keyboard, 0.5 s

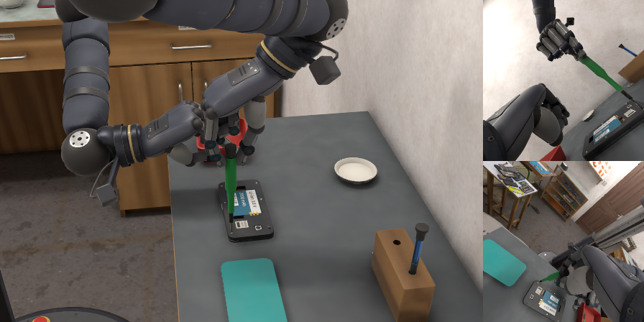R -15 467 712, -4 100 5, -98 -3 -19, 1, tips 19 37 124, 18 61 125, 7 45 63, -10 43 56, -22 42 51. L -18 528 823, 85 49 20, -51 86 5, 0, tips 21 -44 81, 17 -48 124, 6 -44 74, -10 -40 66, -23 -38 60. Base. Camera 1489, 0 56 83, 100 1 0

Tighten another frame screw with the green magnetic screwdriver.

R> a1 r7 x1
